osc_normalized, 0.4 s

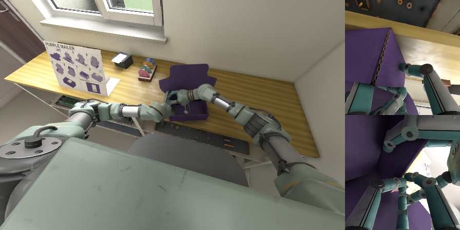R 514 155 80, 0 82 -58, -11 57 81, 2, tips 0 1 140, 11 6 147, -11 6 148. L 475 153 35, 61 -4 -79, -50 76 -42, 76, tips 0 -2 140, 17 -14 147, -99 -58 125. Base. Head 15 59. Camera 86 17 659, 50 13 -86, 26 -97 0

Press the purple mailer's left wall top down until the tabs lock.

[0.000, -0.002, -0.031, 0.000, 0.000, 0.000, 0.49, 0.000, -0.028, -0.010, 0.017, 0.013, -0.006, -0.019, 0.011, -0.001, 0.000, 0.000, 0.000, 0.000, 0.000, 0.000, -0.01, 0.000, 0.000, 0.000, 0.000, 0.000, 0.000, 0.000, 0.000, 0.000, 0.000, 0.000, 0.000, 0.000, 0.000]
